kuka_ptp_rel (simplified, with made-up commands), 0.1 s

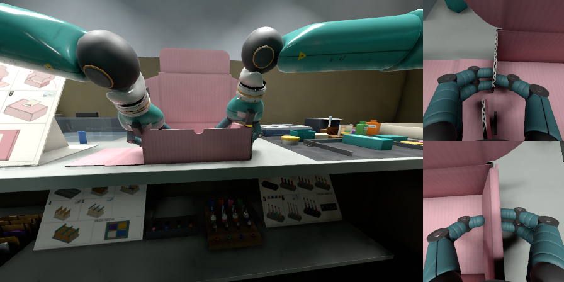R joints 106 55 -69 112 -126 80 -14, 597 -74 25, 56 8 -83, 11 -99 -1, 21, tips 0 -23 130, 12 16 129, -12 16 129. L joints 110 67 -85 129 -145 84 12, 575 159 28, 76 8 -65, 10 -99 0, 0, tips 0 8 129, 12 -7 130, -12 -7 130. Torso joints 337. Base. Head 0 12. Camera 182 0 112, 98 0 -20, 0 -100 0

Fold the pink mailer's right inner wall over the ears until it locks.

R: PTP_REL {A1 -0.05, A2 -0.26, A3 0.51, A4 -0.91, A5 1.91, A6 -0.18, A7 -0.57}
R: GRIP(23.1)
